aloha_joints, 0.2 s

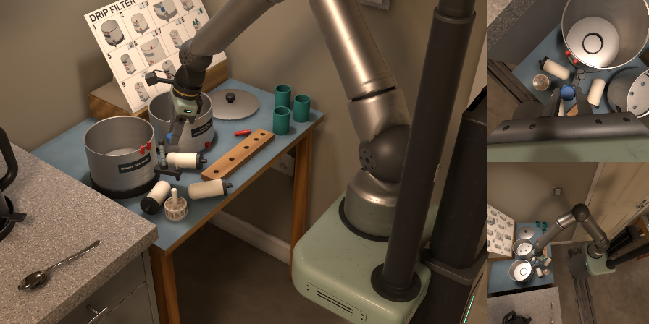R joints 25 37 28 107 -5 29 -49, 582 30 954, 20 24 -95, 77 -64 0, 27. Torso joints 573. Base. Camera -284 891 1809, 48 -63 -61, -80 -60 -1
[0.432, 0.641, 0.497, 1.869, -0.080, 0.501, -0.863, 0.24, 0.573, 0.000, 0.000, 0.000]

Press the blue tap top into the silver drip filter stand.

[0.421, 0.734, 0.458, 1.852, -0.105, 0.427, -0.869, 0.00, 0.573, 0.000, 0.000, 0.000]
